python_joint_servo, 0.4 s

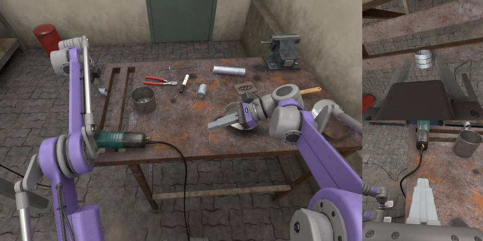R joints 21 6 113 56 97 75, 396 -135 131, 9 81 -58, 99 -11 0, 0. L joints 13 55 76 6 71 -111, 700 322 47, 21 -3 -98, -97 12 -21, 50. Torso joints 279. Camera 32 -5 665, 59 -4 -80, -7 -100 0
right.servo_j([0.362, 0.111, 1.967, 0.974, 1.701, 1.313])
right.gripper.move(0.000)
left.servo_j([0.223, 0.965, 1.335, 0.111, 1.234, -1.939])
left.gripper.move(0.050)
torso.move(0.279)

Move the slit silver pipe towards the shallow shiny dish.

right.gripper.move(0.001)
left.servo_j([0.219, 0.985, 1.397, 0.108, 1.233, -1.929])
